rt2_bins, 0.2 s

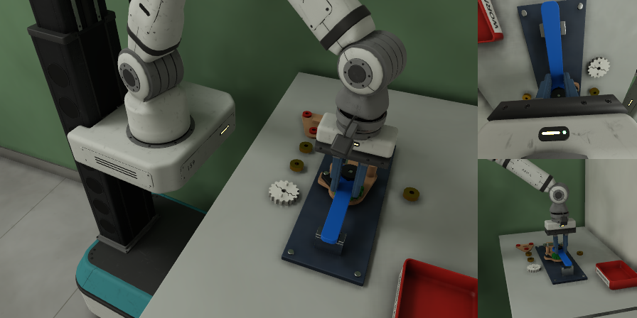R 540 -111 74, 0 0 -100, -100 -9 0, 24. Base. Camera 629 -633 562, -37 66 -65, 88 48 -1

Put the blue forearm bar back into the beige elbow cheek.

0 128 132 128 128 128 128 255 128 128 128
